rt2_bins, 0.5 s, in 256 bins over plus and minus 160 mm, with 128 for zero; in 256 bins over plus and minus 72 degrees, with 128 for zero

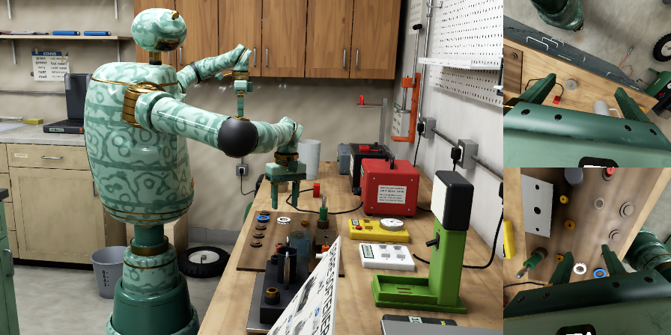R 431 -184 107, 0 0 -100, -94 -33 0, 53. L 309 341 310, 0 0 -100, 0 100 0, 110. Base. Camera 276 -1489 542, 4 97 -24, 100 -4 1

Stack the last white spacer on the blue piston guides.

0 134 201 98 128 128 142 132 128 128 128 128 128 128 0 128 128 128
